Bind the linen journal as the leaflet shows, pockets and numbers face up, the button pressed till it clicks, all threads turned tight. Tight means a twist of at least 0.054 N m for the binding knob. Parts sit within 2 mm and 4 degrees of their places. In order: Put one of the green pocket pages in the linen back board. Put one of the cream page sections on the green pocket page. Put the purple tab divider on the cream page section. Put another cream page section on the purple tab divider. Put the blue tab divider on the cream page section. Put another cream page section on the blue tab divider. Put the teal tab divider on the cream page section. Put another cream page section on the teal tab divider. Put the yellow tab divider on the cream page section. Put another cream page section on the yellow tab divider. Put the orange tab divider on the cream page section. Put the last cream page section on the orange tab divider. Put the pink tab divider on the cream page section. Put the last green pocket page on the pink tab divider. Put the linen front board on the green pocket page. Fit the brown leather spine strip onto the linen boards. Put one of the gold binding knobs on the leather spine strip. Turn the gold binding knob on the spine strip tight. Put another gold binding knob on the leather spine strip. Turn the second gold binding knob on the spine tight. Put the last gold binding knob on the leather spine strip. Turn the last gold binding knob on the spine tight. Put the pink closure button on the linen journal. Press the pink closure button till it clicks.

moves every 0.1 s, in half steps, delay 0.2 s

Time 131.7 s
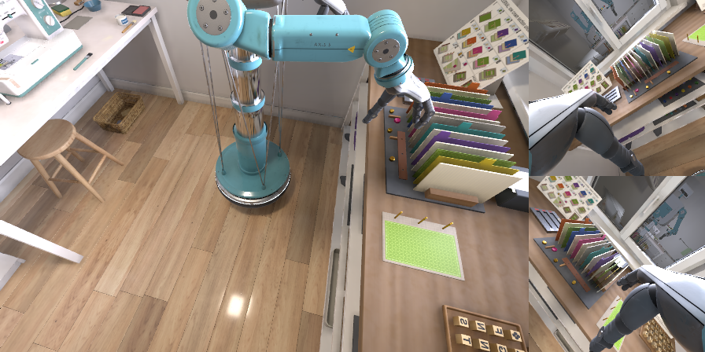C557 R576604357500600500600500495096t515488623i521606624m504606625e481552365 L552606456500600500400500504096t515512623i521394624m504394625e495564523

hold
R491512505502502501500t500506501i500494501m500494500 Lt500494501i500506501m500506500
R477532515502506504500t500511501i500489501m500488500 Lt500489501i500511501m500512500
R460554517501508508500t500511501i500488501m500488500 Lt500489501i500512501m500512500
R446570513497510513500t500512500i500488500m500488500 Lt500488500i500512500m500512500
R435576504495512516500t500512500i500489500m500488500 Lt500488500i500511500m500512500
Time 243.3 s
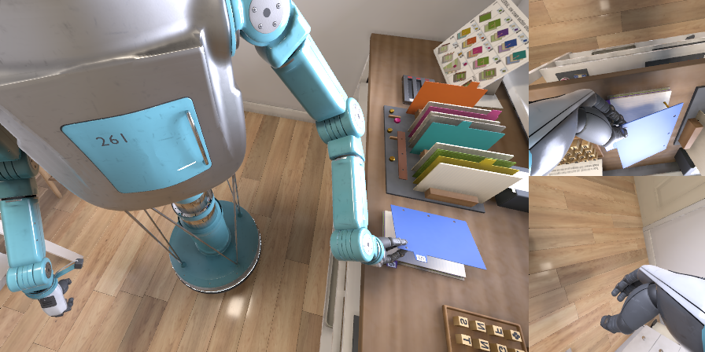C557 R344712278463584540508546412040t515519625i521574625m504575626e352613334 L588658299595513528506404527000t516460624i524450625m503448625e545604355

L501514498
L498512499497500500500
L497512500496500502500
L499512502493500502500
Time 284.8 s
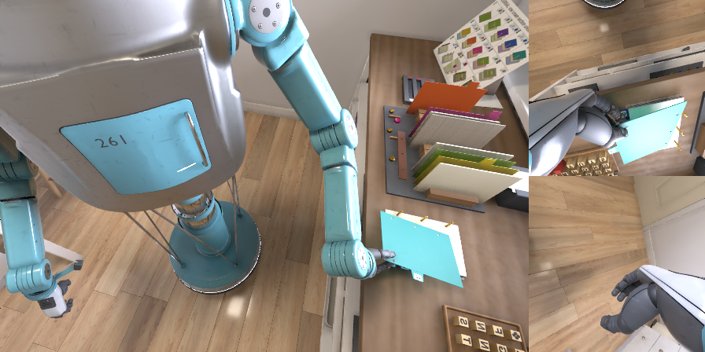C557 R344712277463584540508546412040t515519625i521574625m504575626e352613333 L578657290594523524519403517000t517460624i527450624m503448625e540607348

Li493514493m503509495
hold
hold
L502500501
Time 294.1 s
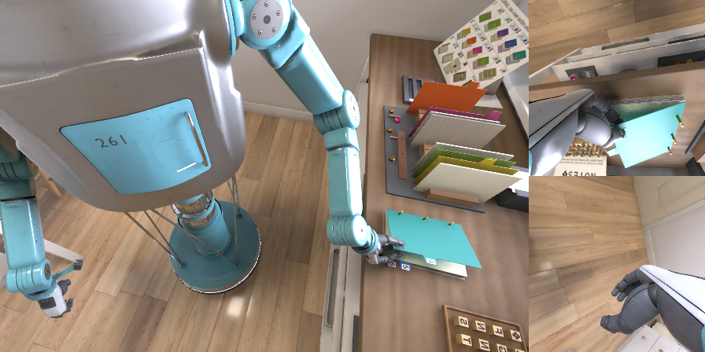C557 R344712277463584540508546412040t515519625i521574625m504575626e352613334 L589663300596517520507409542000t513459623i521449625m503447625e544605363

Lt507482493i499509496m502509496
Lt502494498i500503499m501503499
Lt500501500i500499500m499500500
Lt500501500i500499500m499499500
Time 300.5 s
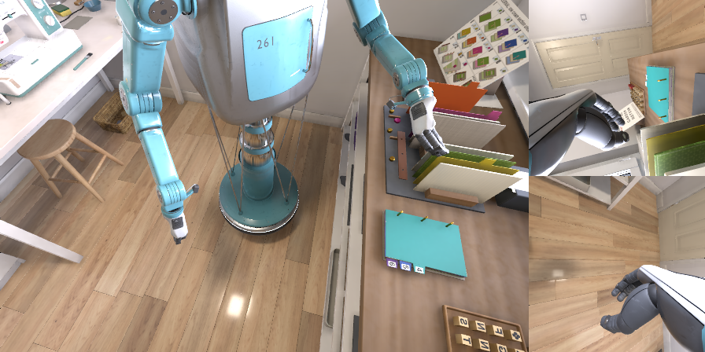C557 R421712333454584530529546416040t515519625i521574625m504575626e415613390 L620629358569554451549516586012t515466625i521440625m504439625e590605473

B493515506
B496507503
hold
hold
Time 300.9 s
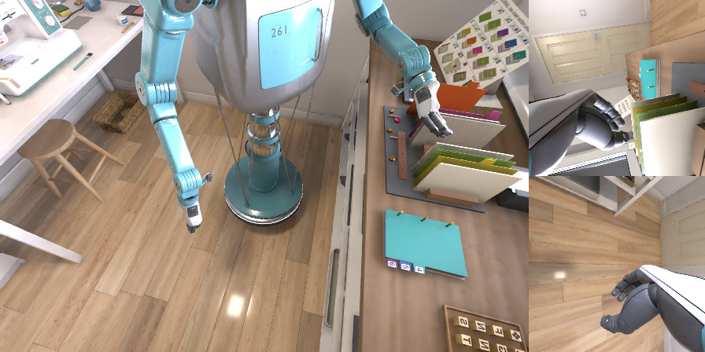C557 R430711342453584529531546417040t515519625i521574625m504575626e422613399 L629629373570554453546517587012t515466625i521440625m504439625e595605487

hold
hold
hold
hold
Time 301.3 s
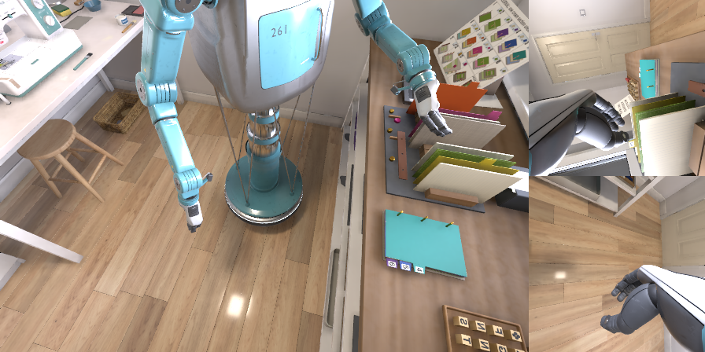C557 R430712342454584529531546417040t515519625i521574625m504575626e422613399 L628629373570554453546516587012t515466625i521440625m504439625e595605487

L509522489
L516544480501500498500
L513550485
L504546495
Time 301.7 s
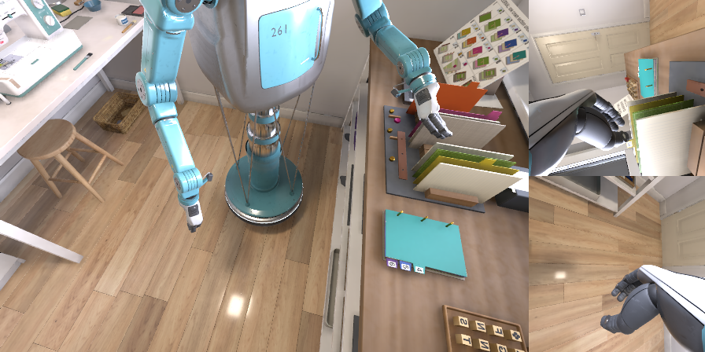C557 R430712342454584529531546417040t515519625i521574625m504575626e422613399 L629632372570554453546516587012t515466625i521440625m504439625e595606486

L499540502
L499532502
L500518500
hold
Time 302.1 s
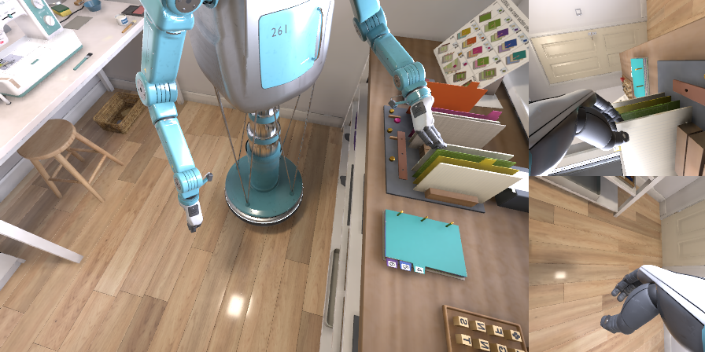C557 R430712342454584529531546417040t515519625i521574625m504575626e422613399 L631642371571553453546516587012t515466625i521440625m504439625e593608483

hold
Lt500497500i500502500m501502500
Lt500494500i500504500m501505500
hold
Lt500494500i500504500m500505500
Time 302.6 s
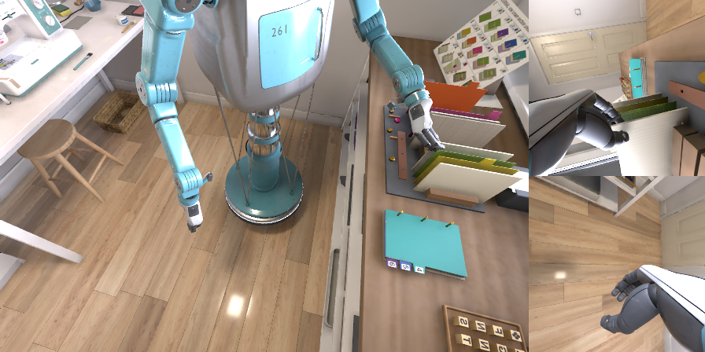C557 R430712342454584529531546417040t515519625i521574625m504575626e422613399 L630643371571553453546516587007t515464625i521442625m504442625e593609483

Lt500495500i500504500m500505500
Lt500500499i500504500m499500500
Lt501491497i500503499m500502499
Lt502479491i499510495m500506496
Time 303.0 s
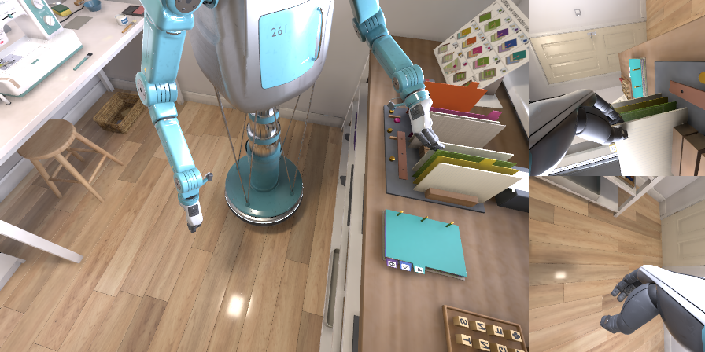C557 R430712342454584529531546417040t515519625i521574625m504575626e422613399 L630643370571553453546515587001t515461625i521445626m504445626e593609483

Lt504468485i499517491m501510494
Lt504468484i499519490m501511494
hold
hold
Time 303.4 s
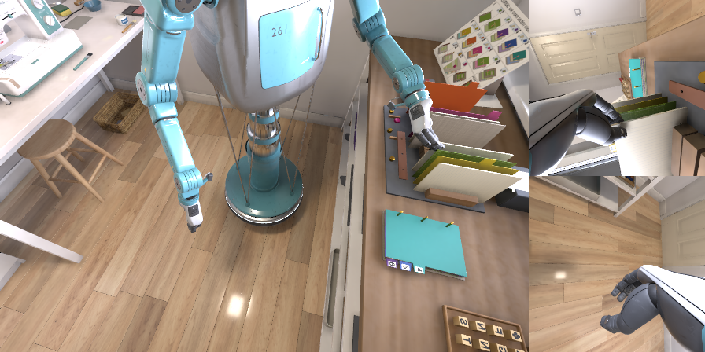C557 R430712342454584529531546417040t515519625i521574625m504575626e422613399 L631643371571553454546515588000t515458624i523446625m504445625e593609483

hold
hold
L498498496
hold
L498500499
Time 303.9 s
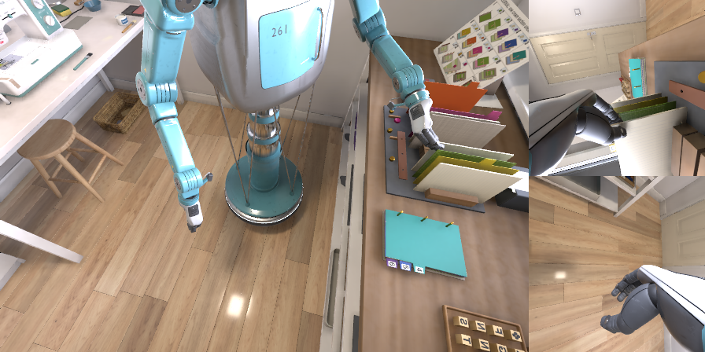C557 R430712342454584529531546417040t515519625i521574625m504575626e422613399 L631643371571553454546515588000t515458624i520445625m505445625e593609483

hold
hold
L500484500503498500500
L498470499506492499500
L497468495513482497500
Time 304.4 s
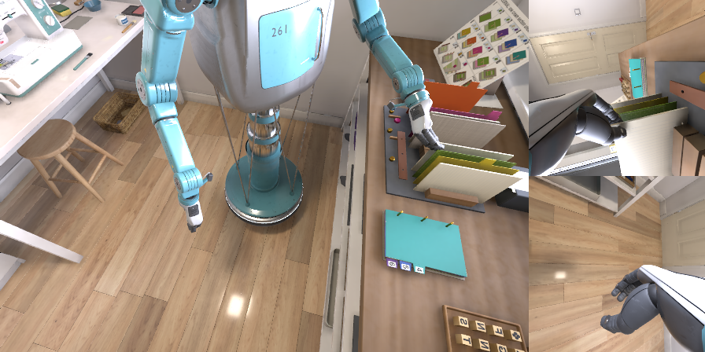C557 R430712342454584529531546417040t515519625i521574625m504575626e422613399 L630643370571554454546515588000t515458624i520445625m505445625e593609482

L498470493517474495500
L498460493518472494500
L499446494517474495500
L500422497510484498500
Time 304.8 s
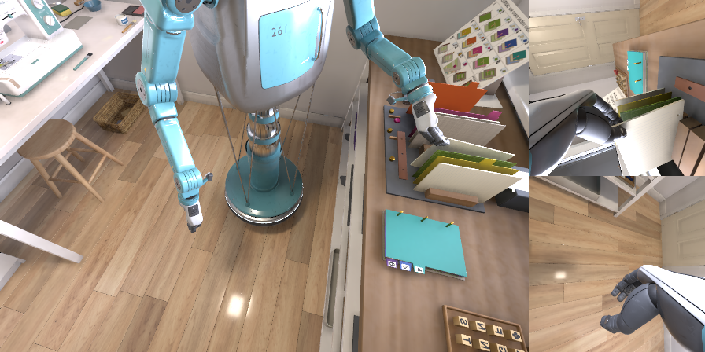C557 R430712342454584529531546417040t515519625i521574625m504575626e422613399 L630635370578556473530503595000t515458624i520446624m505445625e586614475

L500400500e519494467
L502392501
L498390499
L500390500
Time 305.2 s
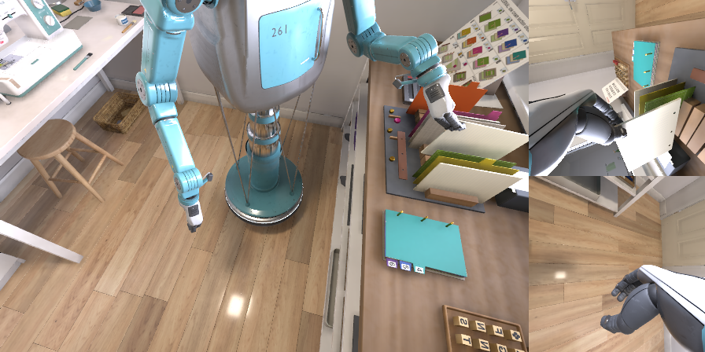C557 R430712342454584529531546417040t515519625i521574625m504575626e422613399 L630615370580556481524499597000t515458624i520446624m505445625e589614467

L497392500
L481398505
L461408510
L454430512
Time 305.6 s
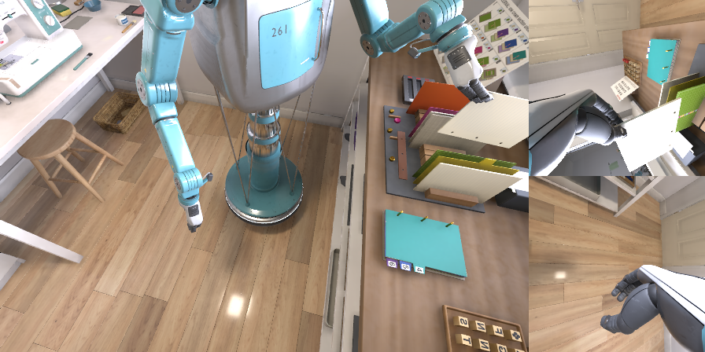C557 R430712342454584529531546417040t515519625i521574625m504575626e422613399 L629594370580556481524499597000t515458624i520446624m505446625e596609459

L461452510
L478476505
hold
hold
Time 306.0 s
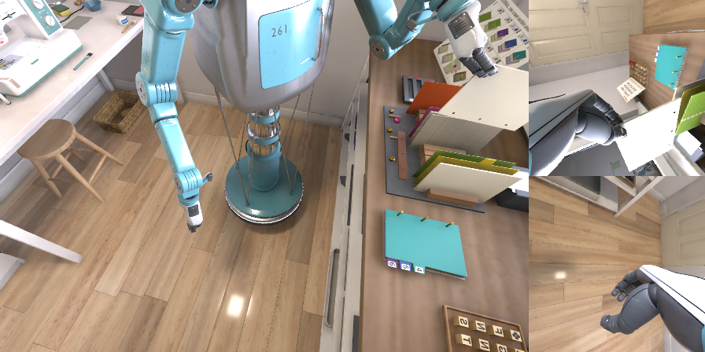C557 R430712342454584529531546417040t515519625i521574625m504575626e422613399 L621581372580556481524499597000t515458624i520446624m505446625e600605449

hold
B501498499
B504492497
Li500518492m500511494 B508484493
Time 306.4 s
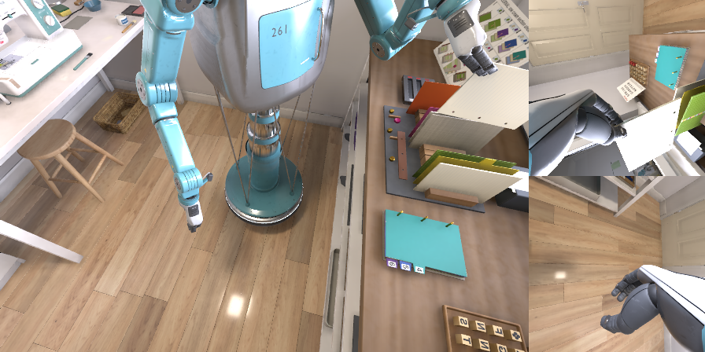C557 R430712342454584529531546417040t515519625i521574625m504575626e422613399 L620580372580556481524499597000t515458624i520446624m505446625e600605448

B512475489
B515467486
B518460483
B521455481
